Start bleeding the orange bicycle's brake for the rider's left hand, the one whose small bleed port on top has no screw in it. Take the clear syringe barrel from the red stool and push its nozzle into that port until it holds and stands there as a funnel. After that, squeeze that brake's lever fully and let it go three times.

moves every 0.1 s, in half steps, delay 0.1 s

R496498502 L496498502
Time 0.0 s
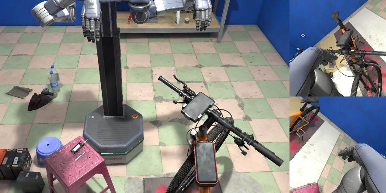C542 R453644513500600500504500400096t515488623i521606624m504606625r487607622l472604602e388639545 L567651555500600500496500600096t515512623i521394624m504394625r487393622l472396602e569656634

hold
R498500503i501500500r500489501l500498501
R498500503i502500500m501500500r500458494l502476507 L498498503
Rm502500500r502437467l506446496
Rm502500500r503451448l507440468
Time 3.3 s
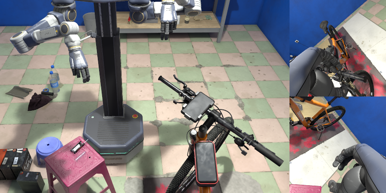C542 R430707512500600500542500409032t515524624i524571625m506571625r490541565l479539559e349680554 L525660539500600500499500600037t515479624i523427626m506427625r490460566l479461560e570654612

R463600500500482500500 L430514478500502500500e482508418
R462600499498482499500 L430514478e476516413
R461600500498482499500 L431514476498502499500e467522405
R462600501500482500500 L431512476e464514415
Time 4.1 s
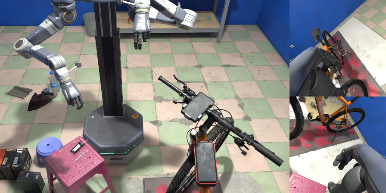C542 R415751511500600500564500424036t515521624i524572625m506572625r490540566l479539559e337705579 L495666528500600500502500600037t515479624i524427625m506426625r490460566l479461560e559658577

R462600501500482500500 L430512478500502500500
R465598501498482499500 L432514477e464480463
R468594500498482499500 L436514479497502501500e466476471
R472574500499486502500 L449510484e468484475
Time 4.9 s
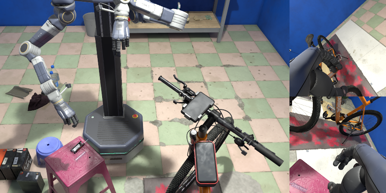C542 R403783510500600500578500438036t515521624i524572625m506572625r490540566l479539559e339714588 L473671520500600500504500600037t515479624i524427625m506426625r490460566l479461560e545652563

hold
hold
hold
L500498504
R501496503 L501498505
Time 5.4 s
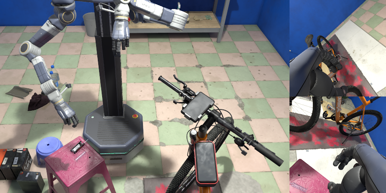C542 R403783510500600500578500437036t515521624i524572625m506572625r490540566l479539559e339714588 L473671520500600500505500600037t515479624i524427625m506426625r490460566l479461560e544652563

hold
hold
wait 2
R501506503 L501504503
R501516503e499512495 L501516503e500516500
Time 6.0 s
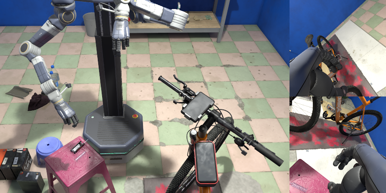C542 R403783511500600500578500437036t515521624i524572625m506572625r490540566l479539559e339714588 L473671520500600500505500600037t515479624i524427625m506426625r490460566l479461560e545652563

R501526503e499524495 L501528503e500530500
R502536501e500536496 L501536503e498538499
R500544500e504542498 L499544502e500544500
R501550503e505546499 L501550503e501548498
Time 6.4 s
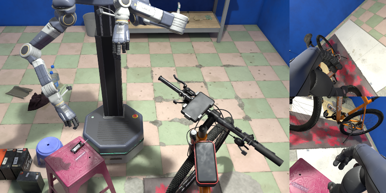C542 R403789511500600500578500437036t515521624i524572625m506572625r490540566l479539559e339719587 L473677520500600500505500600037t515479624i524427625m506426625r490460566l479461560e545657563

R501544503e503542499 L501544503e501544498
R501538503e501540498 L501538503e500540500
R499538502e501540498 L501538503e498540499
R500536500e501540498 L501536503e498540499
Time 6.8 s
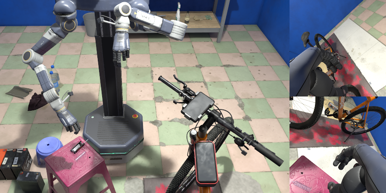C542 R403799511500600500578500438036t515521624i524572625m506572625r490540566l479539559e339729587 L473687520500600500505500600037t515479624i524427625m506426625r490460566l479461560e545667563

R500538500e502540497 L501538503e498540499
R501536503e499540497 L501538503e498540499
R501538503e499540497 L501540503e498542499
R501540503e502542497 L501540503e498542499
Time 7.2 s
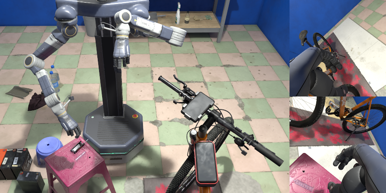C542 R403809511500600500578500438036t515521624i524572625m506572625r490540566l479539559e339740587 L473697520500600500505500600037t515479624i524427625m506426625r490460566l479461560e545678563

R500542500e502542497 L501540503e500542500
R500540500e502542497 L501540503e498542499
R499538502e501542498 L501538503e498542499
R501538503e501542498 L499540502e498542499
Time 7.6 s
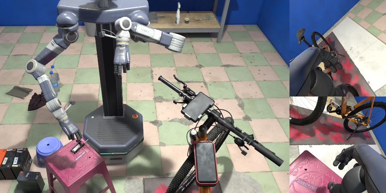C542 R403817511500600500578500437036t515521624i524572625m506572625r490540566l479539559e339747587 L473705520500600500505500600037t515479624i524427625m506426625r490460566l479461560e545685563

R501540503e501542498 L499540502e498542499
R502540501e502542497 L501540503e500542500
R500540500e502542497 L501540503e500544500
R499538502e499540497 L501538503e500542500
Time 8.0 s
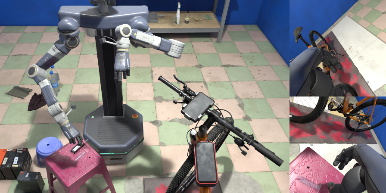C542 R403826511500600500578500438036t515521624i524572625m506572625r490540566l479539559e339756587 L473714520500600500505500600037t515479624i524427625m506426625r490460566l479461560e545694563

R501530503e497538498 L501530503e498536499
R501518503e497526498 L501518503e498524499
L501508503
hold
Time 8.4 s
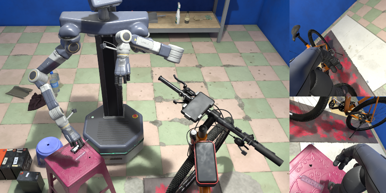C542 R403833511500600500578500437036t515521624i524572625m506572625r490540566l479539559e339763587 L473720520500600500505500600037t515479624i524427625m506426625r490460566l479461560e545701563

hold
R502502501
hold
hold
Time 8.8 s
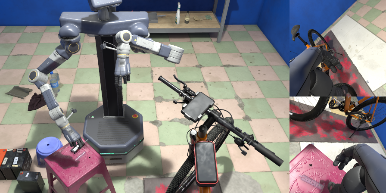C542 R403833511500600500578500437036t515521624i524572625m506572625r490540566l479539559e339763587 L473721520500600500505500600037t515479624i524427625m506426625r490460566l479461560e545701563

R501512505
R504528509500498500500
R507550511
R510570515
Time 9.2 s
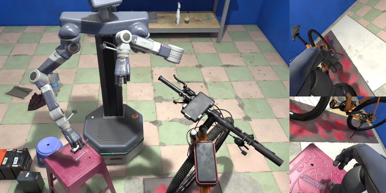C542 R403836511500600500578500438036t515521624i524572625m506572625r490540566l479539559e340765588 L473721520500600500505500600037t515479624i524427625m506426625r490460566l479461560e545701563

R512582519
R511586520e533532503
R511580518
R508570514
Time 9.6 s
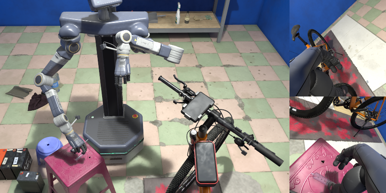C542 R406853515500600500579500438036t515521624i524572625m506572625r490540566l479539559e346772589 L473721520500600500505500600037t515479624i524427625m506426625r490460566l479461560e545701563

R507552508500498500500
R501536505
R501522503
R502512501
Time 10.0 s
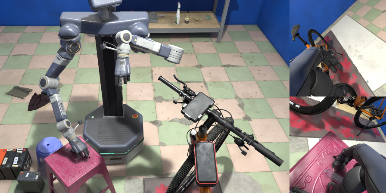C542 R407865517500600501579500439036t515521624i524572625m506572625r490540566l479539559e352777589 L473721520500600500505500600037t515479624i524427625m506426625r490460566l479461560e545701563

R501512503 L500500500
hold
hold
Ri500501501m500501501
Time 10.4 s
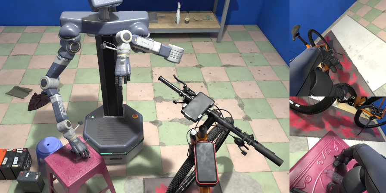C542 R407865516500600501579501439037t515520624i524572625m506572625r490540566l479539559e353776589 L474721521500600500505500600037t515479624i524427625m506426625r490460566l479461560e545702563

Rt499505500i500498501m500498501
R500506504t500506500i500496500m500496500
R499502506i500495500m500495500
R500500504t500506500i500494500m500495500
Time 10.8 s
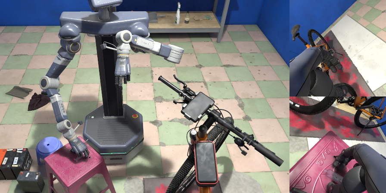C542 R407865516500600500579500439034t515521625i524571626m506570625r490540566l479539559e353777589 L473721520500600500505500600037t515479624i524427625m506426625r490460566l479461560e545702563

R501500503i500495500m500495500
Rt500506500i500494500m500495500
Rt500506500i500494500m500495500
Rt500507500i500494500m500495500
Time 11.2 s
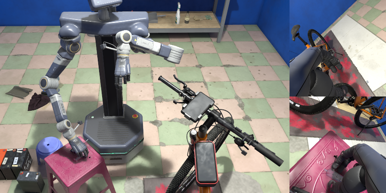C542 R407865517500600501579500439023t515525625i524563626m506563625r490540566l479539559e352777589 L473721520500600500505500600037t515479624i524427625m506426625r490460566l479461560e545702563

Rt500507499i500494500m500495500
Rt500508499i500494500m500495500
Rt500505499i500498499m500499500
Rt501511497i499496498m500497498r500500499l500500499
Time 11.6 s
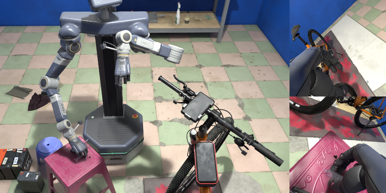C542 R407865517500600500579500439014t515529625i524558626m506558626r490540566l479539559e352777589 L473721520500600500505500600037t515479624i524427625m506426625r490460566l479461560e545701563

Rt501516495i498494497m500495497r500500497l500500497
Rt502518494i498492497m500494496l501500497
Rt502517495r500500497
R501494503r500500497l501501498e499492497 L499492502e498494499
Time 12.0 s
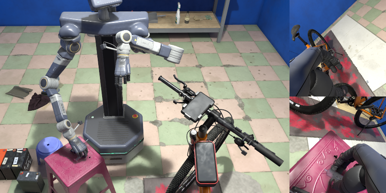C542 R407865517500600500579500439013t515530625i524558626m506558625r490540564l479539557e352777589 L473721520500600500505500600037t515479624i524427625m506426625r490460566l479461560e545702563

R501480503r500500497l500500498e499476497 L499478502e498480499
R500460500e498462499 L501462503e500464500
R500448500r500500497l500500498e496456500 L500450504e498456499
R501448503e496456500 L501448503e498456499
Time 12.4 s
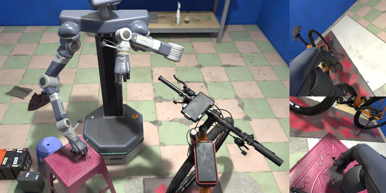C542 R407860517500600500579500439012t515531625i524558626m507558624r490540560l479539555e351770589 L473715520500600500505500600037t515479624i524427625m506426625r490460566l479461560e544694563

R499454502e498458499 L501456503e498460499
R499458502r499501498l500501498e501460498 L501460503e500462500
R500460500e501460498 L501460503e500462500
R502466501e505464499 L501466503e500464500
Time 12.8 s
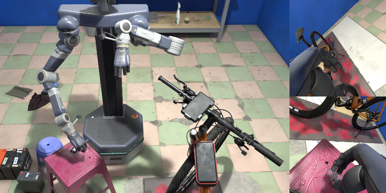C542 R407851517500600500579500439012t515531625i524558626m507558624r490540558l479540553e351763589 L473706520500600500505500600037t515479624i524427625m506426625r490460566l479461560e544688563

R501480503r500501499l500501499e508474498 L501482503e503476499
R501494503e506488497
hold
R500500500m499494498r500502499
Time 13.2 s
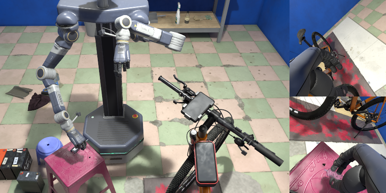C542 R407846517500600500579500439012t515531625i524558626m507558624r490541557l478541551e352757589 L473702521500600500505500600037t515479624i524427625m506426625r490460566l479461560e545682563

hold
hold
R505488503495500501500
R514474504491498504500 L499498502
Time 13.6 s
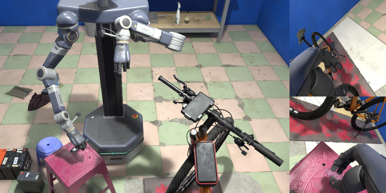C542 R407846517500600500579500439012t515531625i524558626m506559625r490543556l478542551e352757589 L473702520500600500505500600037t515479624i524427625m506426625r490460566l479461560e545682563

R528450504485494505500
R539430504477492508500
R548416505473492510500
R554408506470490513500
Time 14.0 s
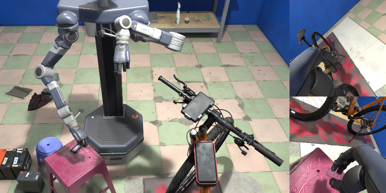C542 R412837517496599489581496442012t515531625i524558626m506559625r490543556l478542551e348756592 L473702520500600500505500600037t515479624i524427625m506426625r490460566l479461560e545682563

R554406503468490512500
R552408502468490512500
R549408503467490513500
R551408504467490513500
